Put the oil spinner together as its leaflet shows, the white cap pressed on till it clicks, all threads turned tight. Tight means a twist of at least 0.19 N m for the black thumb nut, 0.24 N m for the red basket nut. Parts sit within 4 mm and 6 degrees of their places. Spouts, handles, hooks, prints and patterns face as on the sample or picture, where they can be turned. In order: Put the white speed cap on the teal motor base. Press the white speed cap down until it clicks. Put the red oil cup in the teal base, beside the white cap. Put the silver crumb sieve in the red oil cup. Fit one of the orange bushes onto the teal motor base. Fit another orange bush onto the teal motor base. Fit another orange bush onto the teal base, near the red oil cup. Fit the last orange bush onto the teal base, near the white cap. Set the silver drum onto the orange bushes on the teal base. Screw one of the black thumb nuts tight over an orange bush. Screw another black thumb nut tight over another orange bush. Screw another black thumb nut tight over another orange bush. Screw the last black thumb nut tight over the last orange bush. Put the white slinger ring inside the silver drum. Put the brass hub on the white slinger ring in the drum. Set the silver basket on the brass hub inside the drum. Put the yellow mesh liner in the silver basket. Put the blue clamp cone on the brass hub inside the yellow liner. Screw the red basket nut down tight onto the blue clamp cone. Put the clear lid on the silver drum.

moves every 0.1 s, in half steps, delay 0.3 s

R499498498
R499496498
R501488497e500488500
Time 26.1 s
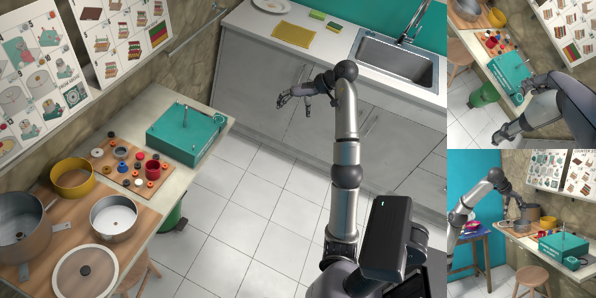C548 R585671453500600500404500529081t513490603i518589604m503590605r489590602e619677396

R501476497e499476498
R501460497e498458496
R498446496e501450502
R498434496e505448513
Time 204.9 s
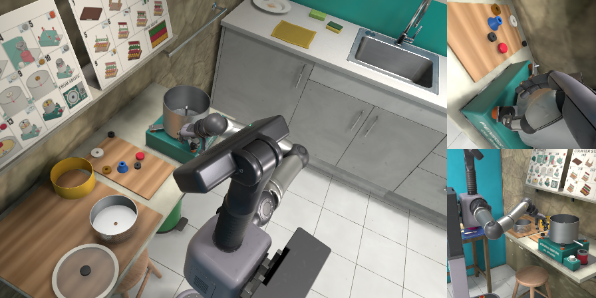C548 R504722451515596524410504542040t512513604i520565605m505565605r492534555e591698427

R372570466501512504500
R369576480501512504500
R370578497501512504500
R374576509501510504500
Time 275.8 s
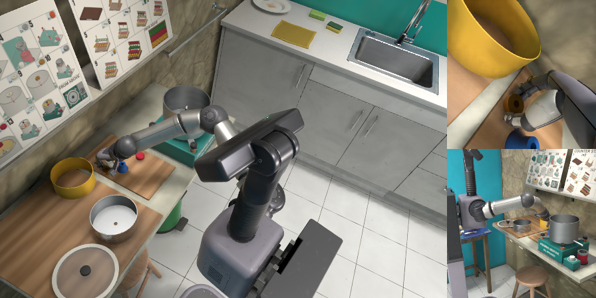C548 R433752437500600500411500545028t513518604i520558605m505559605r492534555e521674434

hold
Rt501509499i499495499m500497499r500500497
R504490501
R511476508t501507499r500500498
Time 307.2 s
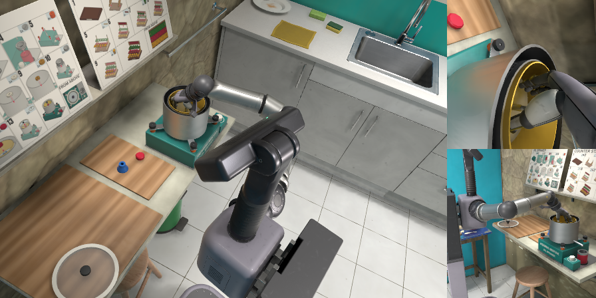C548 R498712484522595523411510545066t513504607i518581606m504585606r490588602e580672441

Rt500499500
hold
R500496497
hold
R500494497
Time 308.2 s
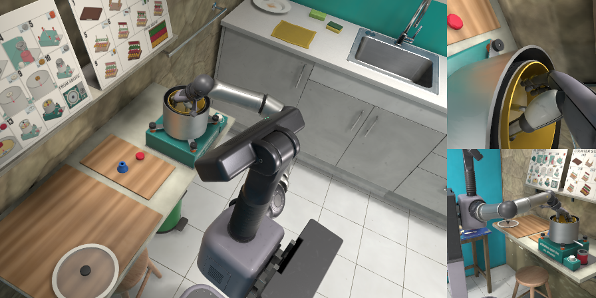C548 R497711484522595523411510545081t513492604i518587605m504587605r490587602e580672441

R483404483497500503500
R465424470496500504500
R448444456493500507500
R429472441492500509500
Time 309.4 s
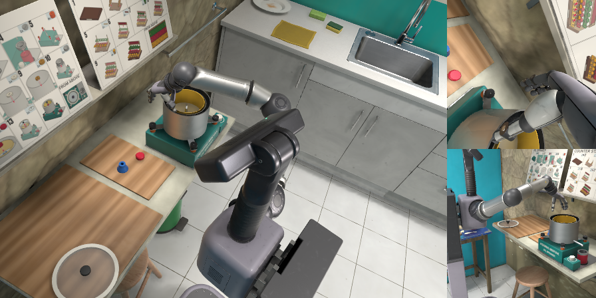C548 R477696467513598514411506545081t513492604i518587605m504587605r490587602e565660440

R494592492e493530513
R497562494
R500532497
hold
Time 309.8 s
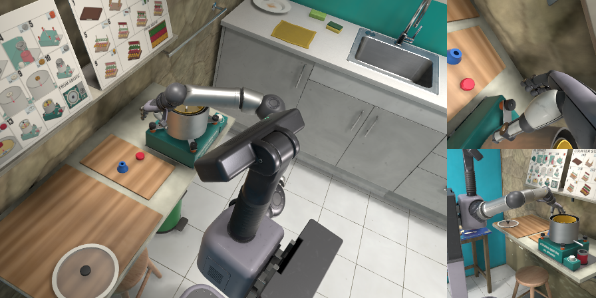C548 R472713463511599512411505545081t513492604i518587605m504587605r490587602e563663442

hold
hold
R500498497
hold
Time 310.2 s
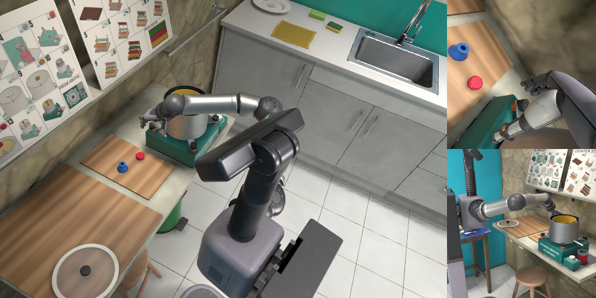C548 R472721463511599512411505545081t513492604i518587605m504587605r490587602e562666443

Rt500499500i501501500m500501500r500489501
Ri501502499m501502500r500468494
Rt500498499i502502499r501449472
Rm502502500r502459457
Rr502479463
Rt500499500
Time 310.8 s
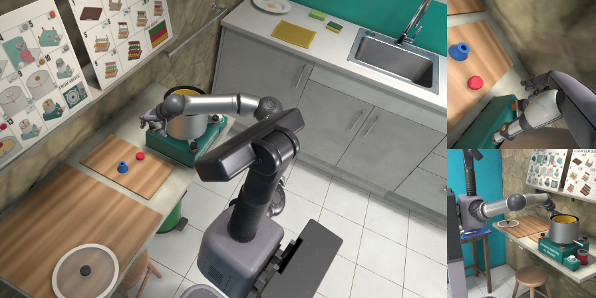C548 R472722463511599512411505545081t513491604i519587605m504588605r490565600e562666443

hold
Rr500501496
hold
R498500496t500504501i500498500m500495500
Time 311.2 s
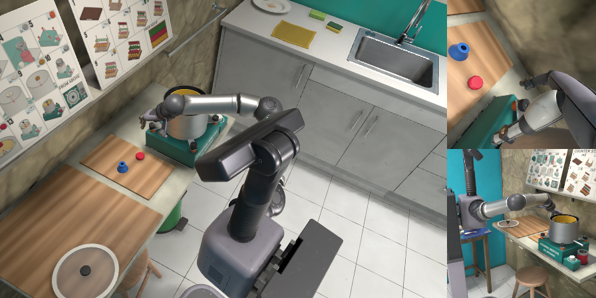C548 R472721463511599512411505545081t513489603i520586605m506589605r492533559e562666443

R488508489499500501500t500512501i500490500m500488500r500500499
R474520478497500503500t500511501m500488500
R454536461494500506500t500513500m500488500
R437550448490500507500t500512500i500493499m500488500
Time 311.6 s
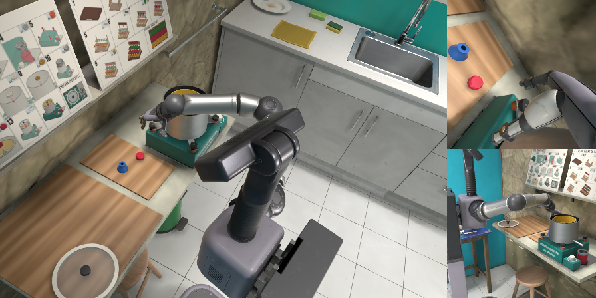C548 R472722463511599512411505545081t513491604i519583606m506587605r492534556e562666443

R424560435489500509500t500512500i500490500m500488500
R416564428489500512500t500505500i500498500m500498500e419516497
R415564427489500512500t501517498i500493499m500493499r500500498e416522495
R419562431489500512500t500499500i500499500m500499500r500499500
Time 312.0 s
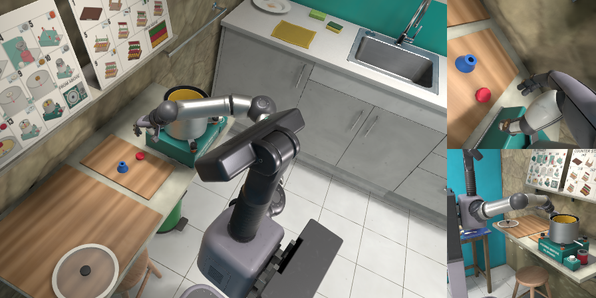C548 R466726458509599509411504545056t513505604i520574606m506573605r492534555e557666443

R432552441492500509500t501512498i500491499m499491499r500500499
R448540453493500507500t499496500i500499500m500500501r500500501
R468524470
Rt499494501
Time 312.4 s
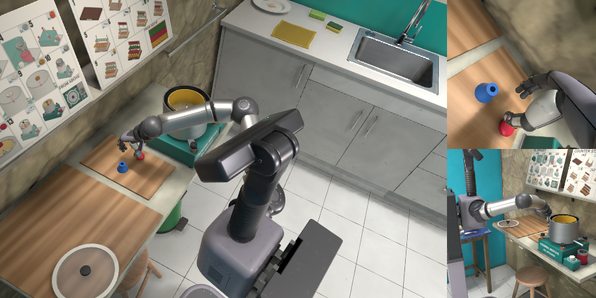C548 R451738446503600502411501545037t513517604i519566605m506565605r492534555e544669442

Rm500501500
hold
hold
R500510497t500506500i500496500m500494500
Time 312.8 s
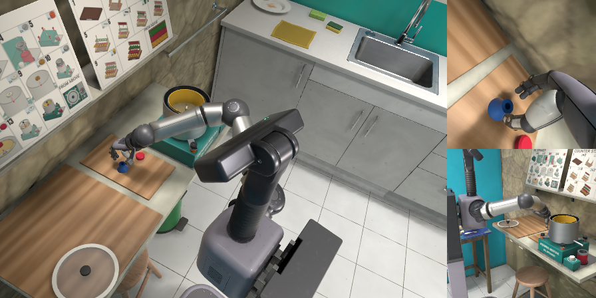C548 R446742441500600500411500545038t512514604i520565605m506565606r492534555e537671441

R501522499
R501532499i500496500
R500534500t500505500i500496500m500494500
R499524499t500504500i500496500m500494500
R500514497t500504500i500496500m500494500
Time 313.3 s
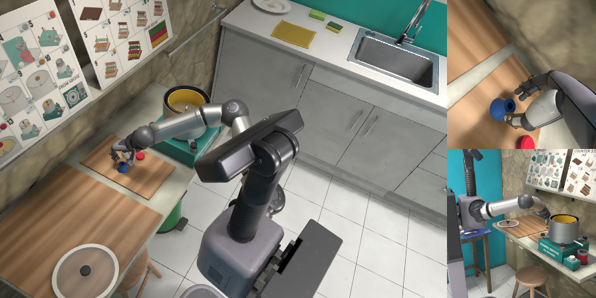C548 R446744441500600500411500545030t512518605i519562605m505560606r492534555e536671441

Rt500505500i500496500m500494500
Ri500496500m500494500
Rt500499500i500496500m500500499
Ri500495500
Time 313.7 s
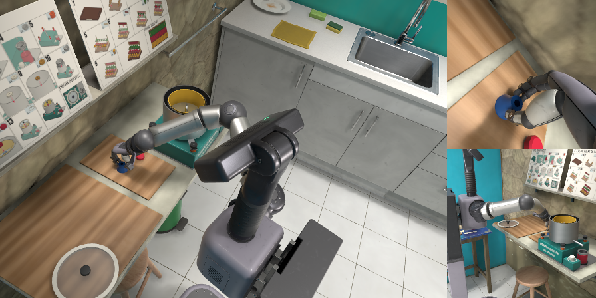C548 R446748442500600500411500545022t512522605i519558605m505554606r492534555e535673441

Rt500505499i501500500m500496499
Rt501511498i500499500m500494499r500500498
Rt501509498i500501499m500495499
Ri499499499r500500497
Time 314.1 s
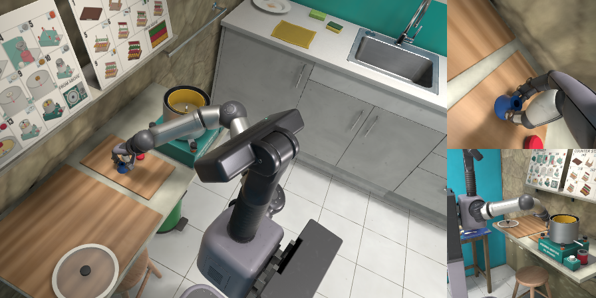C548 R446748441500600500411500545020t512521605i520554605m505553605r492534555e535673441

R504490501i499498499
R510470507m499495498r500500498
R520442517r500501498e538480506
R532410525e557470507
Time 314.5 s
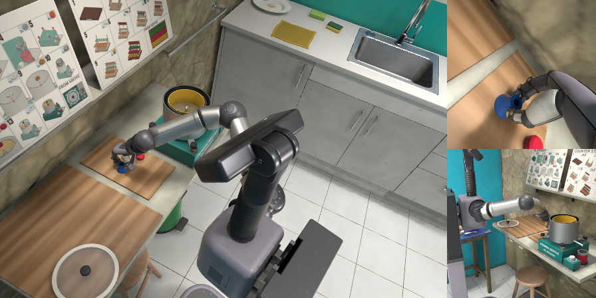C548 R446748441500600500411500545017t513524605i520555605m506551606r492534553e535673441

R542386532m500495498r500501498e571466507
R550372537i500497499
R553366540
R556366543
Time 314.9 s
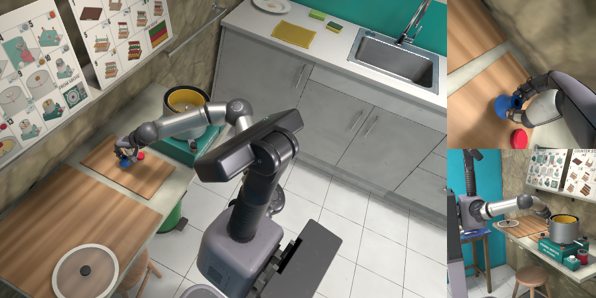C548 R449739445500600500411500545017t513524605i519555605m505551606r492535551e540671442

R559366545t500508499
R562368548m500495498e568484496
R566372552t500508498e562492496
R570378557
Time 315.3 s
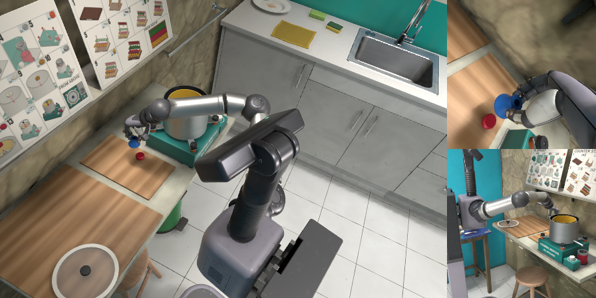C548 R456721450500600500411500545017t513523605i520554605m505551606r492535549e552665442

R576390562
R585404568
R591428573m500494498r500500499
R596458579
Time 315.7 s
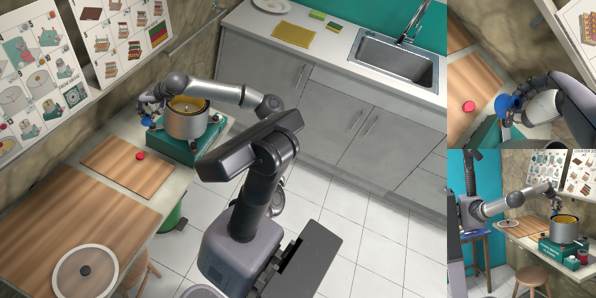C548 R468698460500600500411500545017t513524605i520554605m505551606r492535549e562663442

R599492581
R601522583
R592538574
R575542561
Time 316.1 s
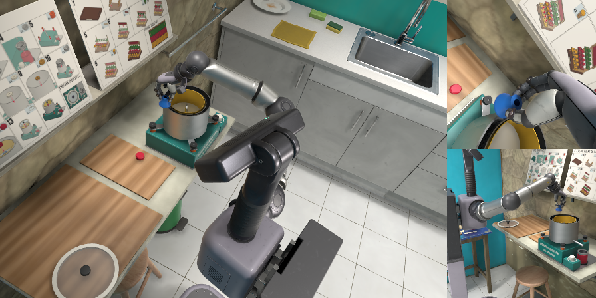C548 R482688472500600500411500545017t513523605i520554605m506551606r492535549e571664441

R552532541
hold
R511508508
hold
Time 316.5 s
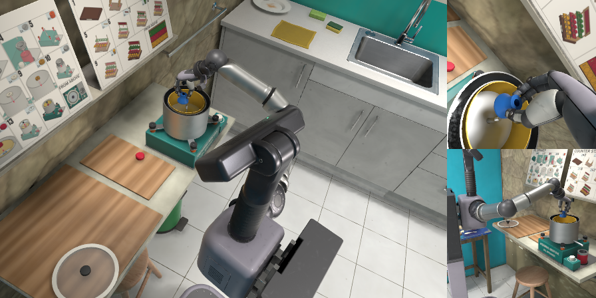C548 R496693484500600500411500545017t513523605i520554605m506551606r492535549e579670441

hold
hold
R500502497504500498500
R499508499508500497500
R499520499
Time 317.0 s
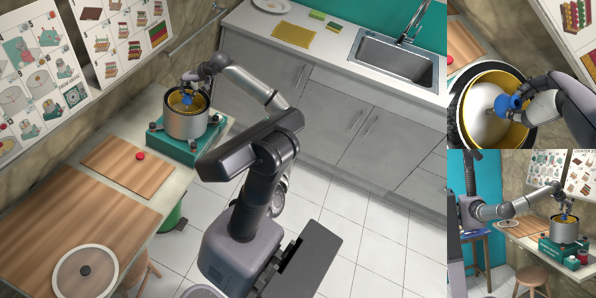C548 R499695486500600500411500545017t513523605i520554605m506551606r492535549e581672441

R500532500
R501544499
R500550497
R500552497
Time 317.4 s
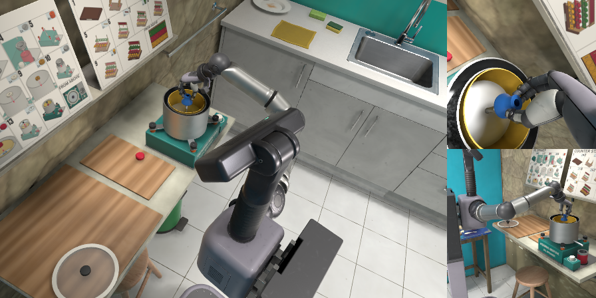C548 R499697486501600503411500545017t513523605i520554605m506551606r492535549e582673441

R498552496
R500546497
R500538497
R500522497
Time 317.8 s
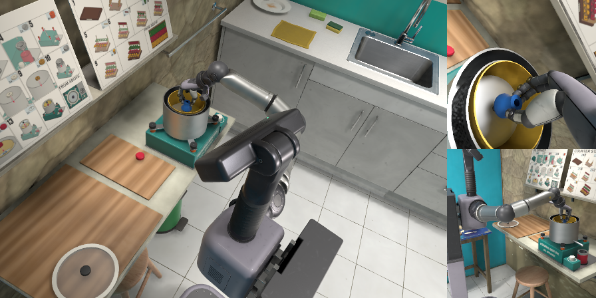C548 R499705486501600504411500545017t513523605i520554605m506551606r492535549e583675441

hold
hold
hold
Rt499506499i500499500m499495498
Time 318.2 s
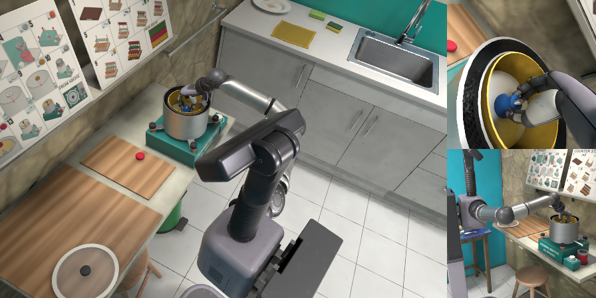C548 R499710486501600504411500545017t513523605i520554605m506551606r492535549e584678441

R499496499t500502500m500498499
Rt500499500i500501500m500501500
R499492499t500498500i500502500m500502500
R498478496t500497500i500504500m500503500
R493458493t500496500i500505500m500504500e493494502
R478430482501504501500t500489499i500512500m500515499r500499503
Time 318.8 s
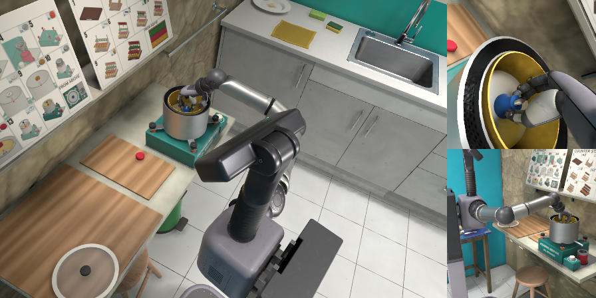C548 R499711486501600503411500545018t513523605i520555605m506551606r492535549e584678441

R461410468500508500500t500489499i500512500m500516499r500499505
R440404453499512501500i500508500m500512499
R424414441499514501500t500496500r500500504
R415442432499516501500
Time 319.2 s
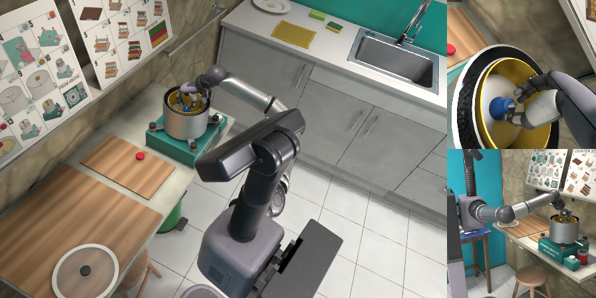C548 R498707486501600504411500545026t513519605i520559605m506555606r492535549e583676441

R412472430497516500500
R412512430497516500500
R412544433497516500500e442480503
R419578437499514501500
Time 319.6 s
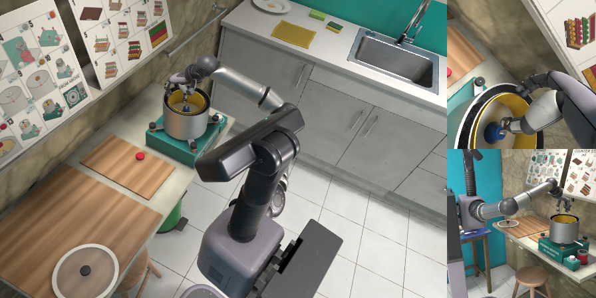C548 R488692478501600503414499551048t513509604i520569605m506570605r492534555e576668441

R427600444499514501500
R437618450497512503500
R447628457499510501500
R455636463499508501500e454526511
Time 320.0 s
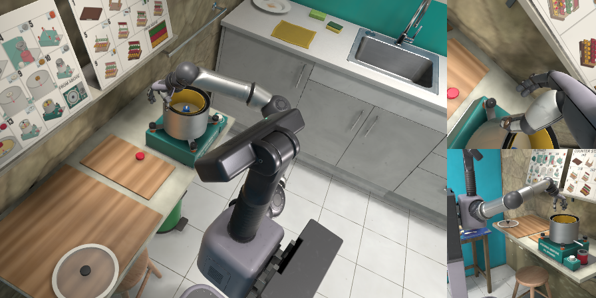C548 R474697468501600501419500559048t513509604i520569605m506570605r492534555e566663441

R463638467499506501500
R468638472
R475632476499504501500
R481614482
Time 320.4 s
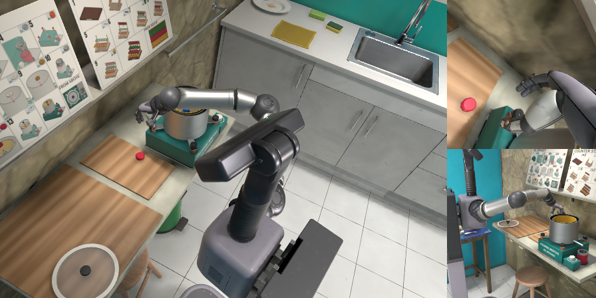C548 R465716461501600501423500564048t513509604i520569605m506570605r492534555e558664442

R488588486
R494554492501502501500
R497526494
hold
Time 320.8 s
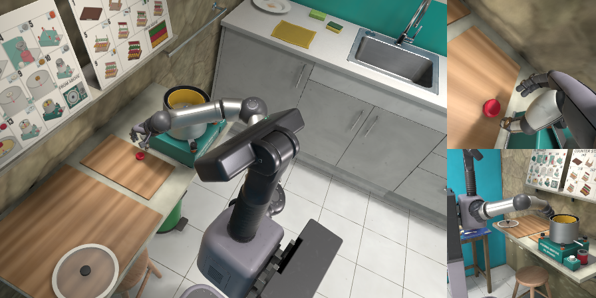C548 R460737457500600500424501566048t513509604i520569605m506570605r492534555e550670444

hold
hold
R501512499t500506500i500496500m500496500
R501524499i500495500m500495500e499518504
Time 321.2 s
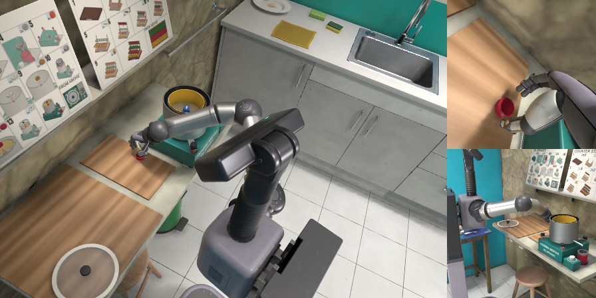C548 R459744456500600500425500566048t513509604i520569605m506570605r492534555e547672444

R501536499t500506500i500495500
R500538500t500504500i500495500m500495500
R500528500t500504500i500496500m500495500
Rt500504500i500496500m500495500
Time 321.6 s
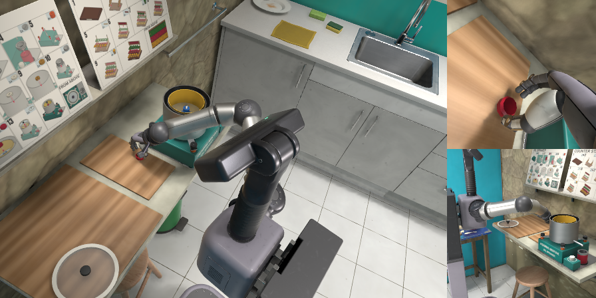C548 R459747456500600500425500566040t513513604i520565605m506566605r492534555e547673444

R500504497t500504500i500496500m500495500
Rt500501500i500496500m500495500
Ri500501500m499500500
Rt500505499i500499500m499499500
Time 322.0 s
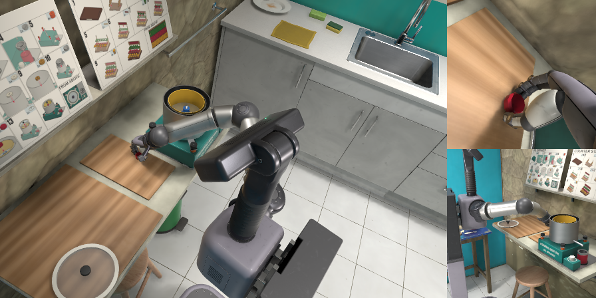C548 R459751457500600500425500566032t513517604i520561605m506561605r492534555e546675445

Rt501509498i499498499m500499499r500500497
Rm500498499
Ri499496499m500496499
Rt500506499r500500498
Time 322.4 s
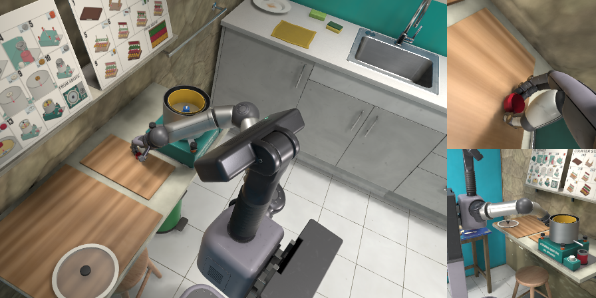C548 R459751456500600500425500566030t513517605i520560605m505560605r492534555e546675445

R501488499r500500498
R503470500r500500498
R507440504500498500500
R511408505r500501498
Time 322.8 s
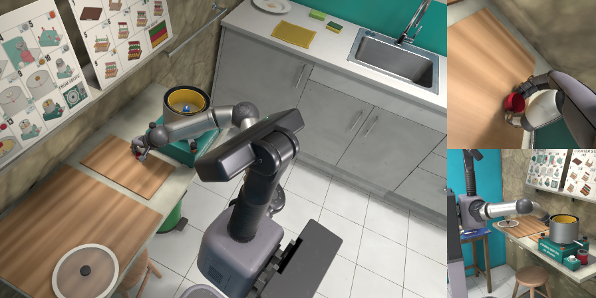C548 R459751456500600500425500566028t513519604i520560605m505559605r492534551e546675445

R516382510500496500500
R520366511500496500500e551462493
R523360514500496500500
R526358516500494500500
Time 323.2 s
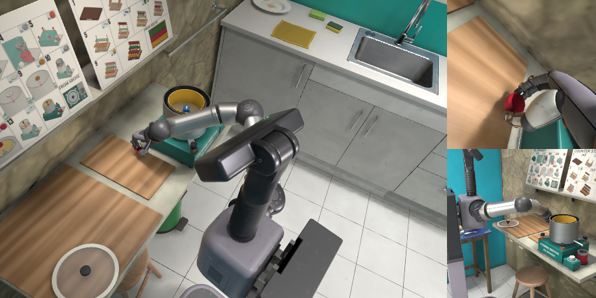C548 R460742457500600500425500566028t513519604i520560605m505559605r492535549e549672444

R529358519500494500500
R534360522500494500500
R542362526500492500500e544480489
R550370534500490500500e542486491
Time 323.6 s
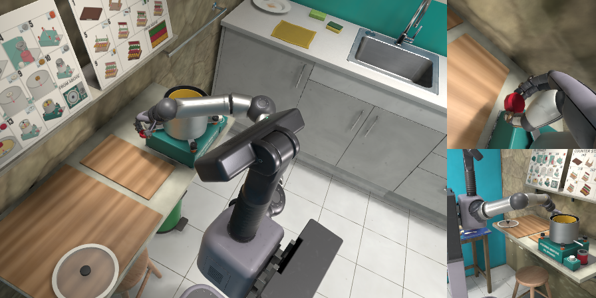C548 R463723460500600500423500564028t513519604i520560605m505559605r492535549e556666443

R560386541500488500500e544498495
R567410548500486500500
R578440555501486499500
R585470562501484499500
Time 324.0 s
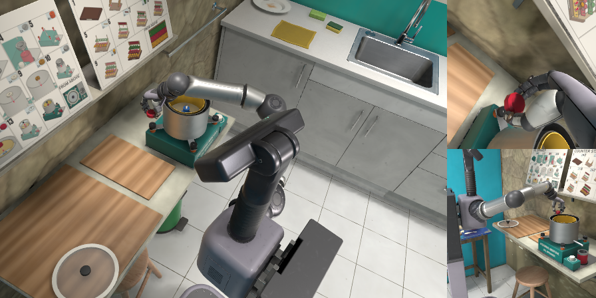C548 R469701464499600500421499561028t513519604i520560605m505559605r492535549e563662441

R593500567501482499500
R596526570499482499500
R588540565500484500500
R572540552500486500500
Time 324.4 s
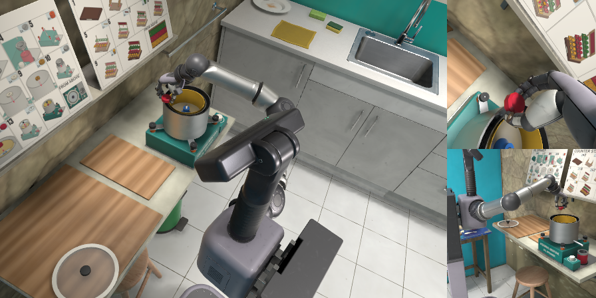C548 R483690474500600500416499554028t513519604i520560605m505559605r492535549e571664441

R549530536
R527518518501494499500
hold
hold
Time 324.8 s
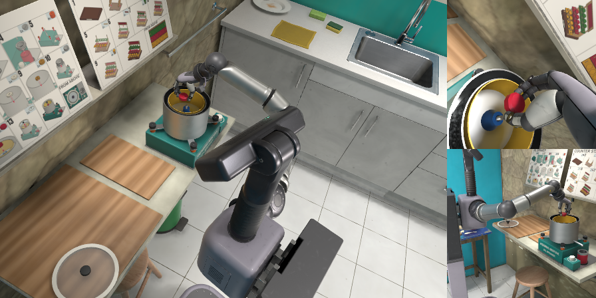C548 R496695484499600500411499546028t513519604i520560605m505559605r492535549e580671441

hold
hold
R500504500
R500510500
R500524500t499506499
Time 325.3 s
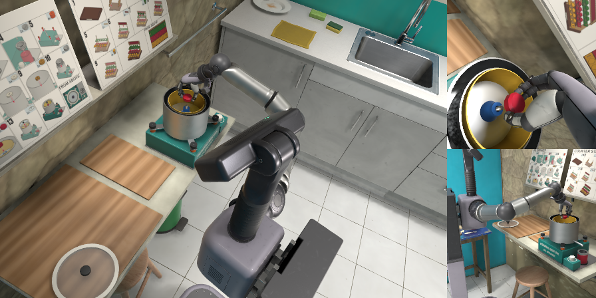C548 R499697486500600500410500544028t513519604i520560605m505559605r492535549e582673441

R500536497
R498542496
R498540496
R500528497
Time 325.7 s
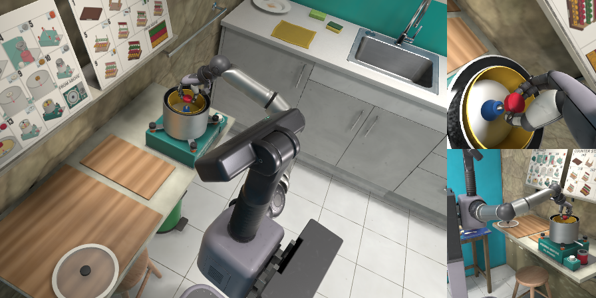C548 R499699486500600500410500544028t512519604i520560605m505559605r492535549e582674441

hold
hold
hold
hold
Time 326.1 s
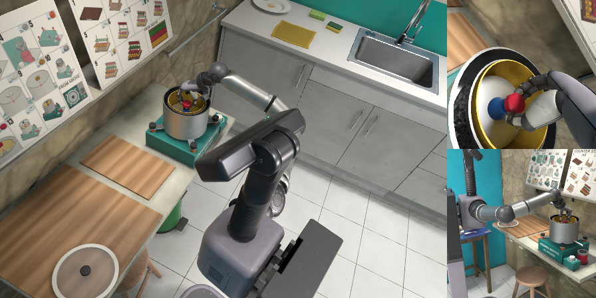C548 R499705486500600500410500544028t511519604i520560605m505559605r492535549e584676441

Rt500503500i500498500m500498499
Rt500499500i500499500m500499500
Rt500498500i500502500m500502500
Rm500502500
Rt500499500
hold
R498498484
R498498459
R509498470
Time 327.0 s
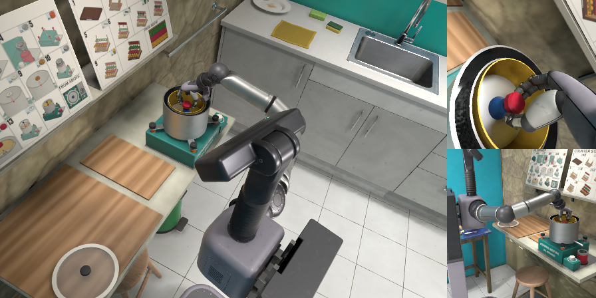C548 R499706486500600500410500544032t511517604i520562605m505561605r492535549e584677441

R530496518
R529496556i500499500m500495499
R503498566m500492499
R474500527i499494500m500493499e461482512
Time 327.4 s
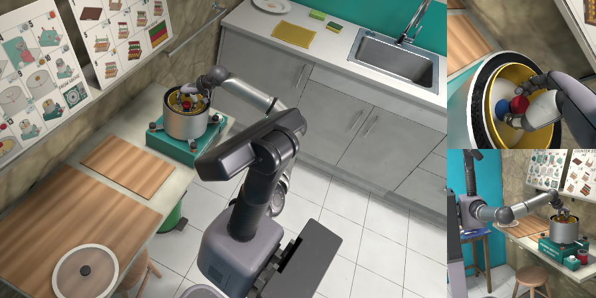C548 R499706483500600501410500544036t511517604i520562605m505567606r492535549e585677441

R447498466500500500500m500500499r500500501
R456498425t501500500i500499500m500502500r500499503
R491498422i500501500m500503500r500499504
R529496464t507506500r500499504
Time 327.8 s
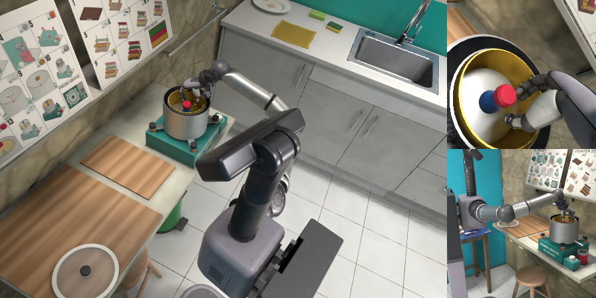C548 R500706491500600500410500544032t511516604i520562605m505560605r492535549e582676441

R553498531
R543500571t501501500r500500502
R509502575
R474502530m499494499
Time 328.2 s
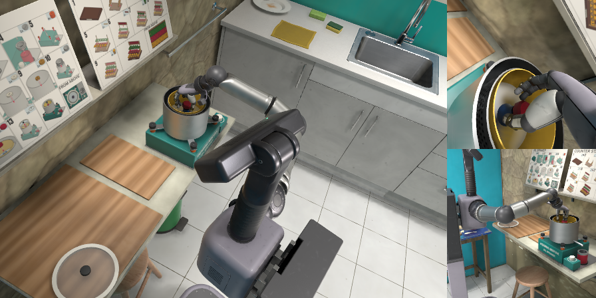C548 R498705481500600500410500544035t512516604i520562605m505564605r492534553e584677441

R448498464m500498500
R456496425r500500501
R491496422m500501500
R528496465t505506500
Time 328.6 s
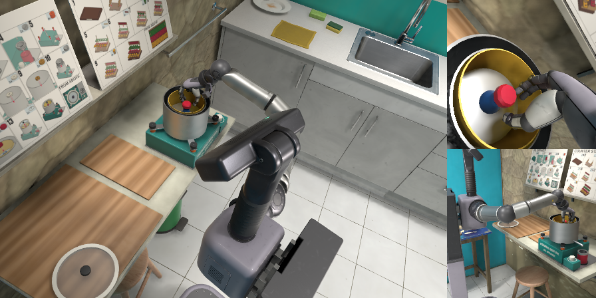C548 R499706491500600500410500544034t513516604i520563605m505562605r492534554e582676441

R553500531
R543500571t500501500
R509502575
R474500530m500494499
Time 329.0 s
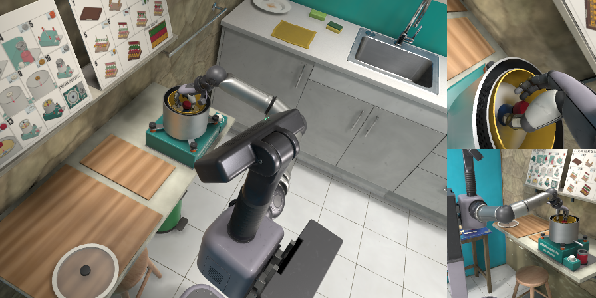C548 R498705481500600500410500544035t513516604i520563605m505564605r492534555e584676441

R448498464m500498500e473486508
R456496425
R493498424m500501500
R528496465t506506500
